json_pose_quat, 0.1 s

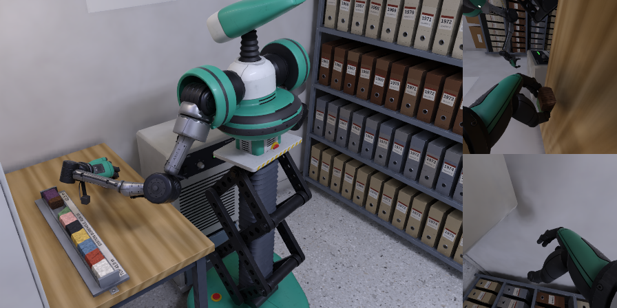R 476 -401 111, 3 -72 -69, 99 -7 11, 68, tips 15 5 125, 24 88 126, 7 88 125, -10 40 66, -21 39 60. L 396 385 60, 64 -34 -69, 38 92 -10, 41, tips 16 -18 124, 24 -75 126, 6 -73 125, -10 -40 59, -21 -40 54. Base. Camera -837 1028 924, 58 -64 -51, -74 -67 -1
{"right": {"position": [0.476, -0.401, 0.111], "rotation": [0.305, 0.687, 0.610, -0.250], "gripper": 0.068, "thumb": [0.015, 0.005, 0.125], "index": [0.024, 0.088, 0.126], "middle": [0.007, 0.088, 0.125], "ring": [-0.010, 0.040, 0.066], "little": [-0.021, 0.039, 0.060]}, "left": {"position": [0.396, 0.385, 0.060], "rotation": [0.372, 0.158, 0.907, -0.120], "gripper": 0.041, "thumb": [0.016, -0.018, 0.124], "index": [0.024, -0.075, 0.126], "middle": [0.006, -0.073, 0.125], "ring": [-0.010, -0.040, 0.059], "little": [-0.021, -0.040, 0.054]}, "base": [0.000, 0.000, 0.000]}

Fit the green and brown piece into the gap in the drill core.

{"right": {"position": [0.475, -0.401, 0.111], "middle": [0.006, 0.088, 0.125]}, "left": {"position": [0.395, 0.393, 0.080], "rotation": [0.381, 0.090, 0.916, -0.094], "gripper": 0.026, "thumb": [0.017, -0.040, 0.119], "index": [0.022, -0.061, 0.123], "middle": [0.006, -0.064, 0.123], "ring": [-0.010, -0.041, 0.057], "little": [-0.021, -0.041, 0.052]}}
